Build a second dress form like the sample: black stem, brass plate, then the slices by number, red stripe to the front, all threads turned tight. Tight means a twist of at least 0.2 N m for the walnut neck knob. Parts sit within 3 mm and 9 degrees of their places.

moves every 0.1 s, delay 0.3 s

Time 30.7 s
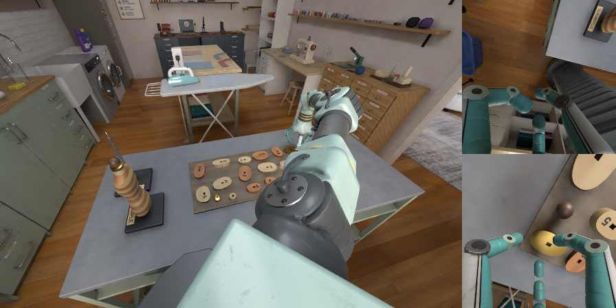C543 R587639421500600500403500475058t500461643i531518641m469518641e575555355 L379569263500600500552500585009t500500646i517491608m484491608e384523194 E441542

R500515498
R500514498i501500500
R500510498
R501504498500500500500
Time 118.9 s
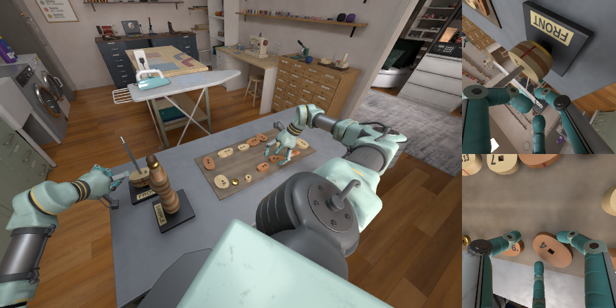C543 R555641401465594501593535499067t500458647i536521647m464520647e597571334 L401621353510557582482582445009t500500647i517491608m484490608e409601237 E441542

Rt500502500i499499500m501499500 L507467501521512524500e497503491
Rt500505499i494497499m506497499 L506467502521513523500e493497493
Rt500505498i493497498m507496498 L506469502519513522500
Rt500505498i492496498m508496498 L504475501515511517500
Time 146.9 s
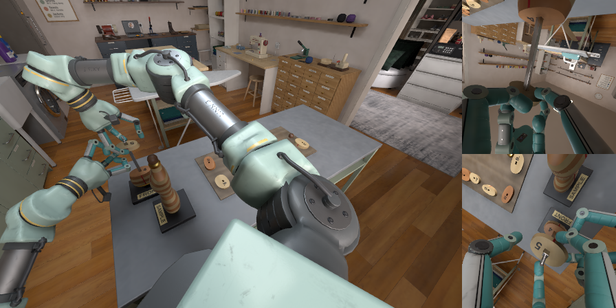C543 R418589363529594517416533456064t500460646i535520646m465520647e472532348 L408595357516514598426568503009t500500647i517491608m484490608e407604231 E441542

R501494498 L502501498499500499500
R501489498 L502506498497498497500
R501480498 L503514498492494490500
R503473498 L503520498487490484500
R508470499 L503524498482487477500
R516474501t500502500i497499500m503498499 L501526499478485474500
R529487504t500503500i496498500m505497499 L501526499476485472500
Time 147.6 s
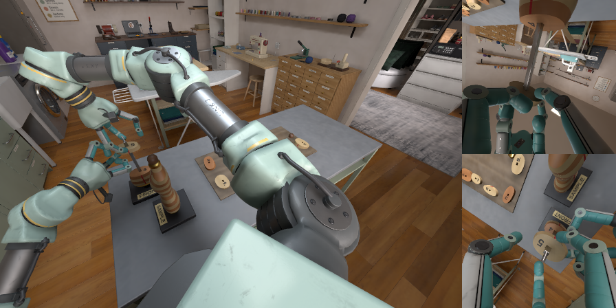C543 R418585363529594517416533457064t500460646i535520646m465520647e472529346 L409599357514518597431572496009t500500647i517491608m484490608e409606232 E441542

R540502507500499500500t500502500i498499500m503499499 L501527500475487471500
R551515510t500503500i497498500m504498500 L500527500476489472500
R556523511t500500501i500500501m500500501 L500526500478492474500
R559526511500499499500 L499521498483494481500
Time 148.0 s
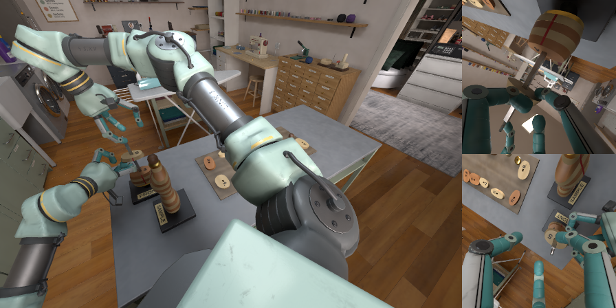C543 R422577364528594517416533456060t500462646i533519646m467519646e477525348 L409608357507537593455584470009t500500647i517491608m484490608e413606235 E441542

R559527511500498499500t500499500i501500500 L497515496488497489500
R560527511 L494510494494499495500
R560527510500499499500 L492506493
R560527511500499499500 L491504493
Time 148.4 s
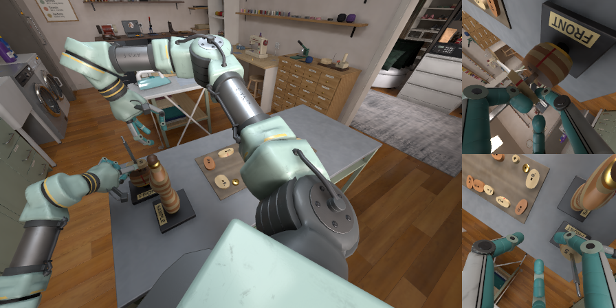C543 R443586368528594517417533455058t500463647i532519647m468518647e500530361 L408619357513559580488581442009t500500647i517491608m484490608e413600242 E441542

R560527511 L491504493
R560528512500499499500 L491503494
R560528512500499499500 L493502494
R559527511500498499500 L496499496
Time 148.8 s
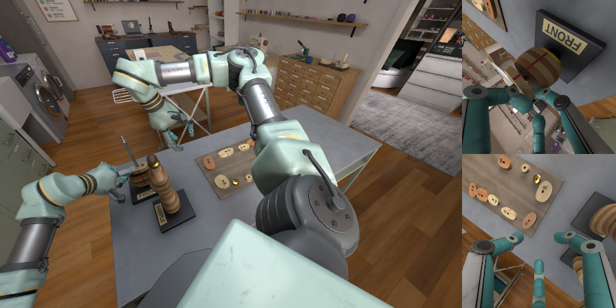C543 R464596372528594518418534454058t500463647i532518647m468518647e520537367 L406622355514561578490579439010t500499646i517491608m484490608e412599241 E441542

R559527511
R560527511
R560527511500499499500
R560527511500498499500
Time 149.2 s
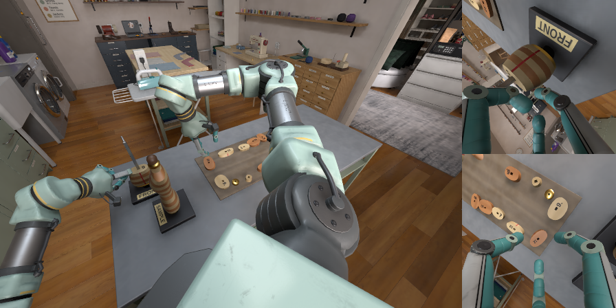C543 R484606377529594519419534452058t500463647i532518647m468518647e541545368 L403623354514561578490579439009t500500647i517491608m484490608e411600240 E441542

R559526511
R559527512
R560527512500499499500
R560527511
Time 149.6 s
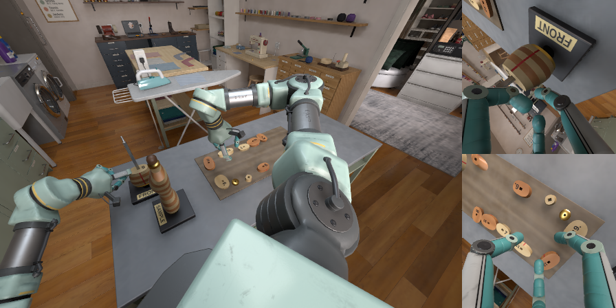C543 R505616381529594519420534451058t500463647i532518647m468518647e560553363 L403623354514561578490579439009t500500647i517491608m484490608e411600240 E441542

R559526511501498499500
R554524510
R548521509e529506478
R536515506500499500500e519500485
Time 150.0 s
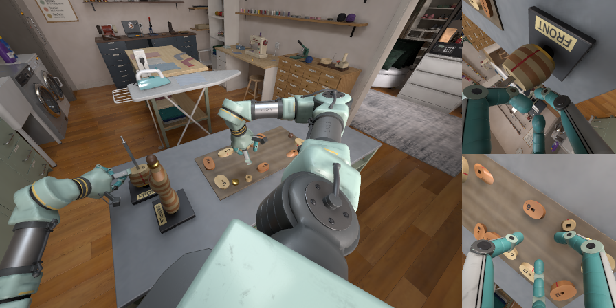C543 R523625385529594519421535450058t500463647i532518647m468518647e574559356 L403623354514561578490579439009t500500647i517491608m484490608e411600240 E441542

R524510504e512500490
R512504501e505499496
Re501501499
hold
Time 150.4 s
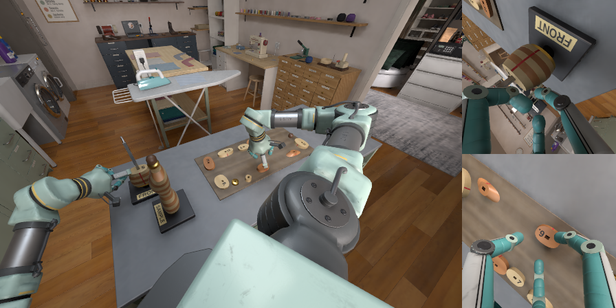C543 R540633389529594520422535449058t500463647i532518647m468518647e585562347 L402623354514561578490579439009t500500647i517491608m484490608e411600240 E441542

hold
hold
hold
hold
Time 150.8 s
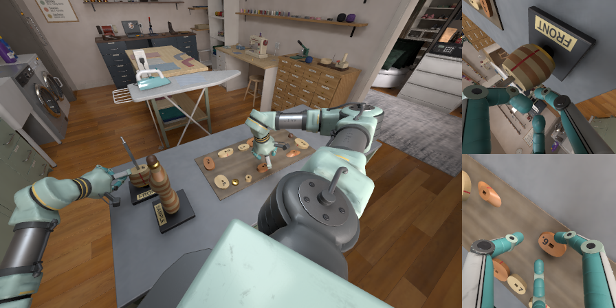C543 R543635390529594520422535448058t500463647i532518647m468518647e587562346 L402623354514561578490579439009t500500647i517491608m484490608e411600240 E441542

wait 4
R499498499 L500498498
hold
hold
R500498499
L500498499
hold
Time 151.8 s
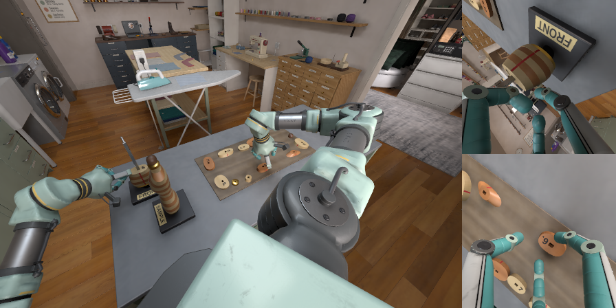C543 R543635390529594520422535448058t500463647i532518647m468518647e587562346 L402623354514561578490579439009t500500647i517491608m484490608e411600240 E441542

R501499499
R501503499 L501494498
R501508499 L501488498501500501500
R501515499501500499500e491496508 L502479498503501504500
R501519499 L503474499507502509500
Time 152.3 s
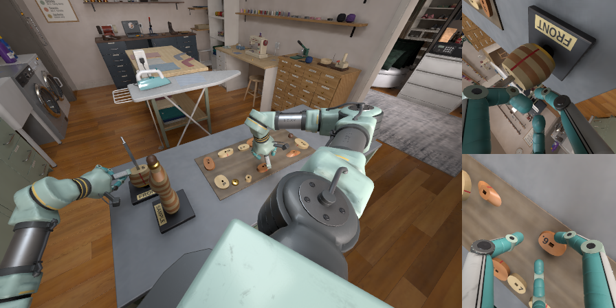C543 R543635390529594520422535448058t500463647i532518647m468518647e587562346 L402623354514561578490579439009t500500647i517491608m484490608e411600241 E441542

R501517499 L506471500512504515500
R500511498t500504500i496498500m505497500 L507472500517505520500
R500505498t500511500i491495500 L509473501520508523500
R500502498m505497499 L509474501521509524500e501514487
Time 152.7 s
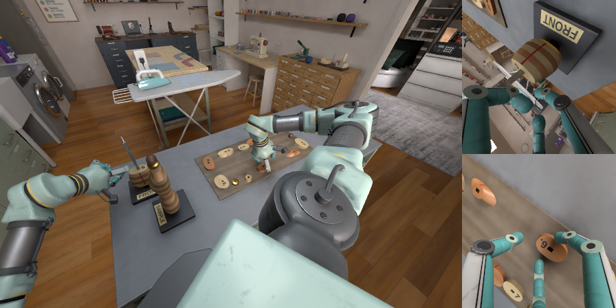C543 R543640390530593520423536448058t500463647i532518647m468518647e585561348 L403616354511558580484581443009t500500647i517491608m484490608e410599240 E441542

Rt500505500i496498500m505497500 L508474501522511524500
Ri498499499m504498499 L508474501522512524500
Rt500502499i494497498m508496498 L507476502521513523500
L507477502519513522500
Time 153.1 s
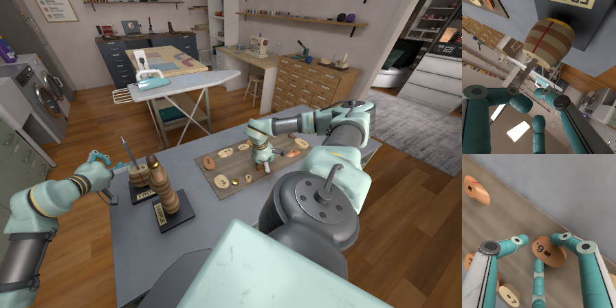C543 R543643390530593520422536448043t500473647i526514647m472515647e584561349 L406605356506538592453583469009t500500647i517491608m484490608e409605234 E441542

Rt500503499 L505481501515511518500
L503485500511508513500
hold
hold
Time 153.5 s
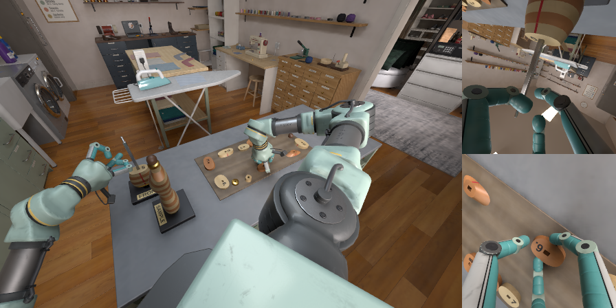C543 R543643390530593520422536448040t500475646i526513646m474513647e584561349 L408598357513518597430571496009t500500647i517491608m484490608e408605231 E441542

hold
hold
hold
hold
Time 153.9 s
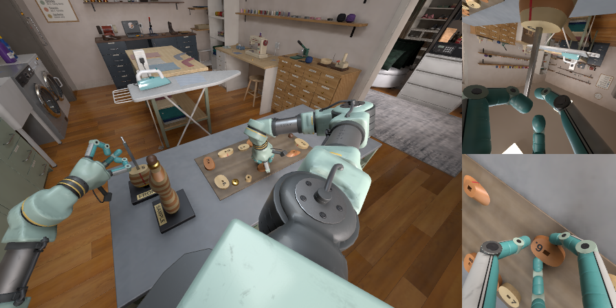C543 R543643390530593520422536448039t500475646i526512646m474513647e584561349 L408596357516514598426567502009t500500647i517491608m484490608e407605231 E441542

R500497499 L501498498
R500494499
R499487498
R496480497
R488472496
R478467494 L501498498
R464464491500501500500
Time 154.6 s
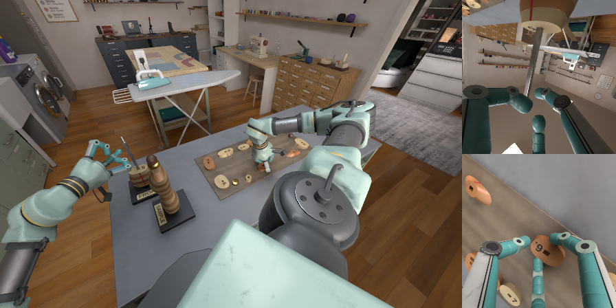C543 R543641390530593520422536448039t500475646i526512646m474513647e585561348 L408596357516514598426567502009t500500647i517491608m484490608e407605231 E441542

R453463488
R446463487
R443463486500501500500
R442464486
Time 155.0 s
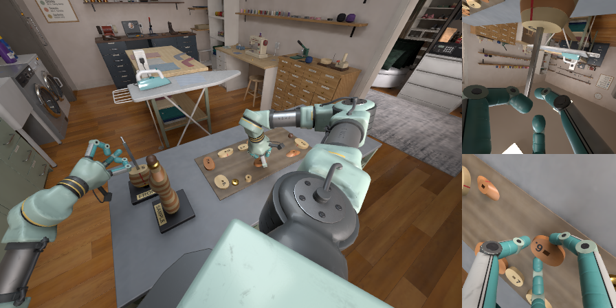C543 R534630388530593520422536449039t500475646i526512646m474513647e579559352 L408596357516514598426567502009t500500647i517491608m484490608e407605231 E441542

R442464486500502500500
R442464486
R442463486500502500500
R442463485e440478516
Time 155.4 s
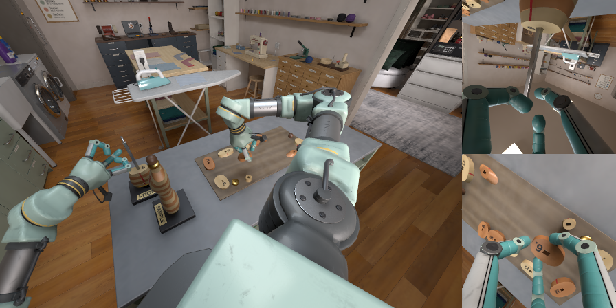C543 R515618384530593520422536449039t500475646i526512646m474513647e564555361 L408596357516514598426567502009t500500647i517491608m484490608e407605231 E441542

R442463485e440471512
R442463485500501500500e439465507
R442463486e440463502
R443464486500502500500e439465497
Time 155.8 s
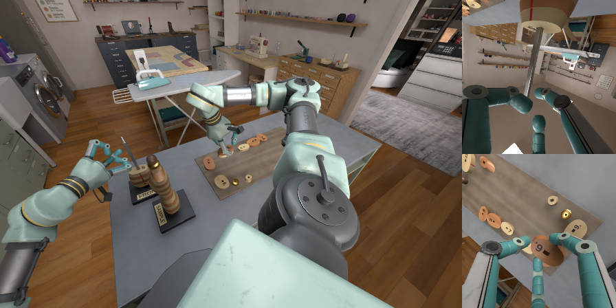C543 R497608380531593519421536451039t500475646i526512646m474513647e549551366 L409596357516514598426567502009t500500647i517491608m484490608e407605231 E441542

R443463486
R443463485
R442464485500501501500
R442465485500501501500e440470480
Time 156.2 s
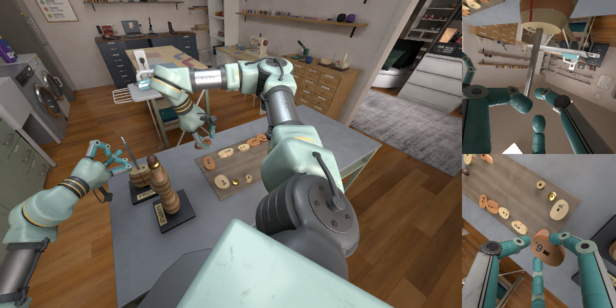C543 R477595376531593519420536452039t500475646i526512646m474513647e529539368 L409596357516514598426567502009t500500647i517491608m484490608e408605231 E441542

R443467486e440472476
R444471486501501500500
R444477486
R444485486
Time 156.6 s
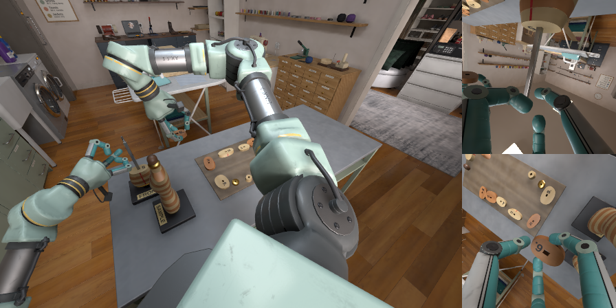C543 R454582371531593518419536453039t500475646i526512646m474513647e504525361 L409595357516514598426567502009t500500647i517491608m484490608e408605231 E441542

R446490487
R451494487
R458496488500500501500
R468497491
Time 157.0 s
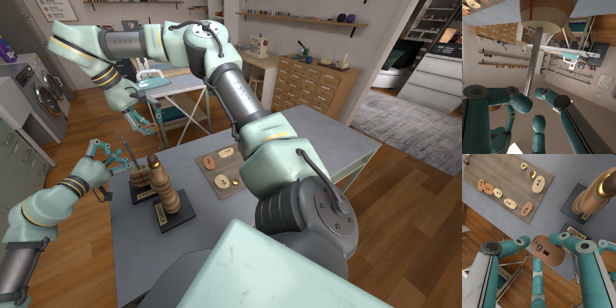C543 R436575367532593518419537454039t500475646i526512646m474513647e489521354 L409595357516514598426567502009t500500647i517491608m484490608e408605231 E441542

R479497493
R490497496
R497498497
hold
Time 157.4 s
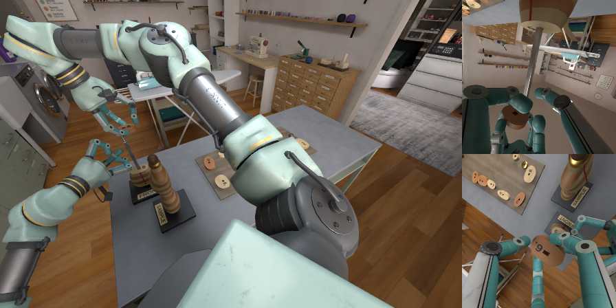C543 R421574364532593518419536454039t500475646i526512646m474513647e473522344 L409596357516514598426568502009t500500647i517491608m484490608e408605232 E441542

hold
hold
hold
hold
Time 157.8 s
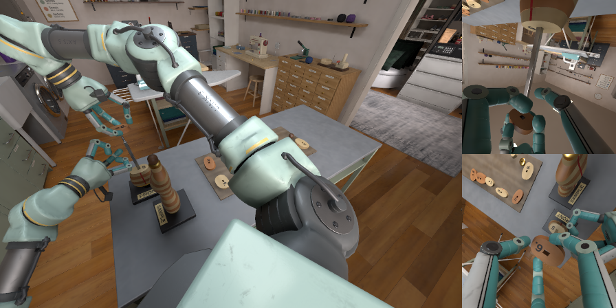C543 R418573363531593518419536454039t500475646i526512646m474513647e469522341 L409595357516514598426567502009t500500647i517491608m484490608e408605232 E441542

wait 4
R502499498 L502498498
hold
hold
L502498498
hold
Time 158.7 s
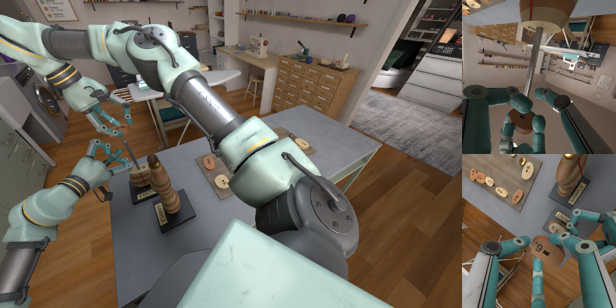C543 R418573363531593518419536454039t500475646i526512646m474513647e470522341 L409595357516514598426567502009t500500647i517491608m484490608e408605232 E441542

hold
R502501497
R502503497500501502500
R503507497
R502510498499502503500
R502514498
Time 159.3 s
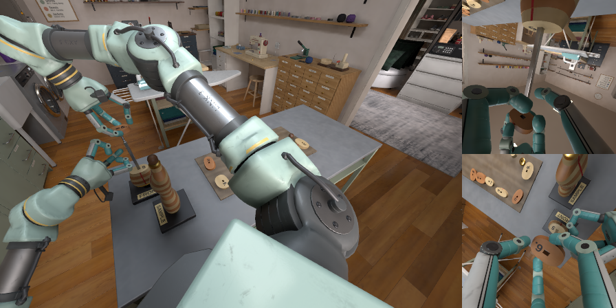C543 R418574363531593518419536454039t500475646i526512646m474513647e470523342 L410595357516514598426567502009t500500647i517491608m484490608e408605232 E441542

R501516498
R501518497
R501520498
R501520498
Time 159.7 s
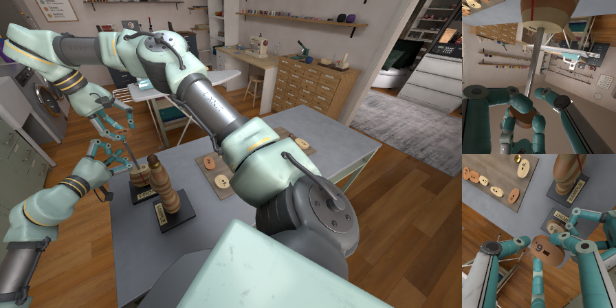C543 R418578363529594516417533455039t500475646i526512646m474513647e472525344 L410595357516514598426567502009t500500647i517491608m484490608e408605232 E441542

R501519498
R501513498
R501508498
hold
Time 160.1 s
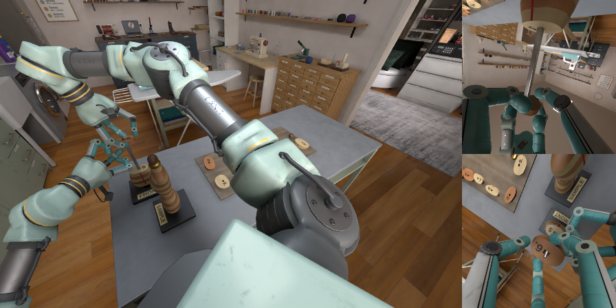C543 R418586363529594516417533455039t500475646i526512646m474513647e472530347 L410595357516514598426567502009t500500647i517491608m484490608e408605232 E441542

hold
hold
Ri494499498
Rt500497500i497501499m503501499
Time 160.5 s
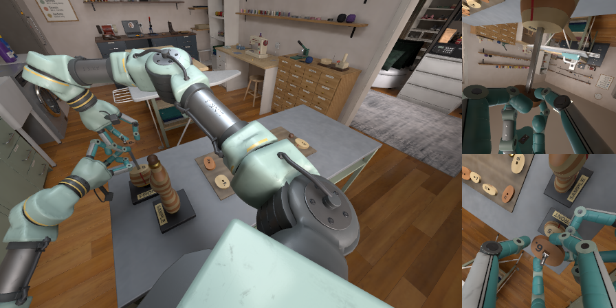C543 R418589363529594516417533455039t500475646i526512646m474513647e472532348 L410595357516514598426567502009t500500647i517491608m484490608e408605232 E441542

Rt500491501i503504500m498504500
Rt500487501i506506500m494506500
Ri507506500m493506500
hold
Ri502502500m498502500
hold
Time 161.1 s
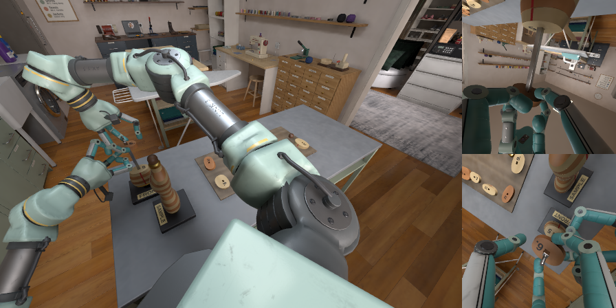C543 R418589363529594516417533455053t500465646i530517646m470517647e472532347 L409595357516514598426567502009t500500647i517491608m484490608e408605231 E441542

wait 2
R501498498 L501499498
R501494498 L501501498499500499500
R501489498 L502505498498499497500
R501480498 L503512498493495491500
R502473499500499500500 L503517498487490484500
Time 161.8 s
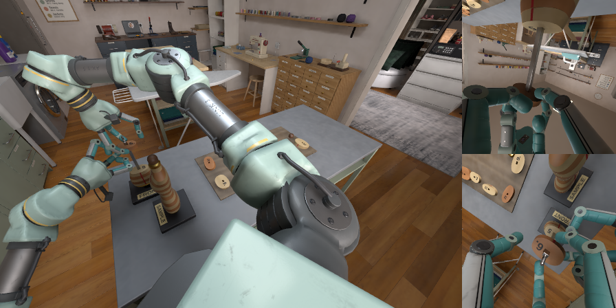C543 R418588363529594516417533455061t500462647i533519646m467520647e472532347 L409596357516514598426567502009t500500647i517491608m484490608e408605231 E441542

R507470502500495500500 L502520498481486478500
R513474506500490500500t500501500i499499500m501499500 L501521499478485474500
R523487512500481500500t500501500 L501523500476486472500e505488518
R531501519500474499500t500501500 L500523501475487471500
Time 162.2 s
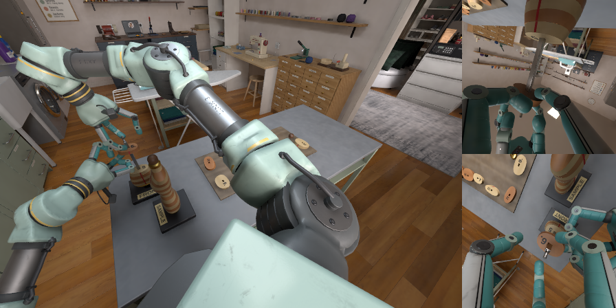C543 R418582363528594517417533455061t500462647i533519646m467520647e473527346 L410601357511522597435576490009t500500647i517491608m484490608e411607233 E441542

R538514524500467499500t500499500 L500522500476489472500
R542521527501464499500t500499500 L500521500478491475500
R544524527501461500500 L498518498483494481500
R544524527501461500500 L497514497489497489500
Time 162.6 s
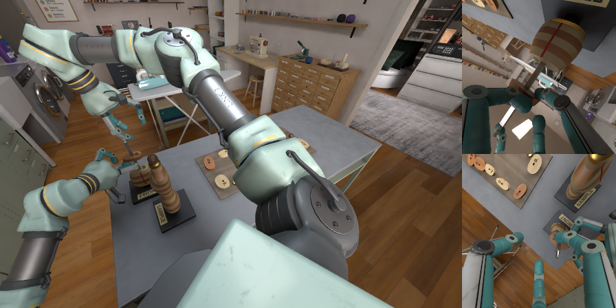C543 R426578368524594523430533437059t500463647i532519646m468519647e485524353 L410610358507546588467585458009t500500647i517491608m484490608e413602239 E441542

R544524526500461500500 L494509494494499495500
R543525527500461499500 L493506493
R543525526500461499500 L491504493
R543525526500461499500 L490504493
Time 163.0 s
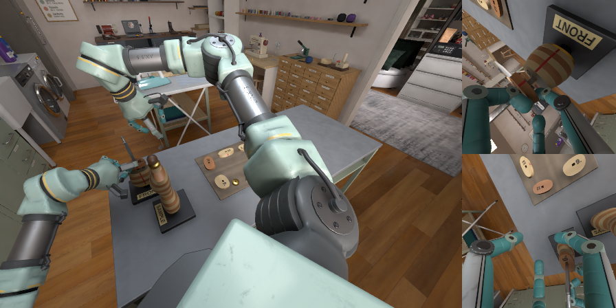C543 R440587378511594532466534412059t500462647i532519646m468519647e507530363 L409617357513561579488580441009t500500647i517491608m484490608e413598243 E441542

R544525526500461500500 L491503493
R544525526501461500500 L493502494
R544525525501461500500 L497499496
R544525525501461500500
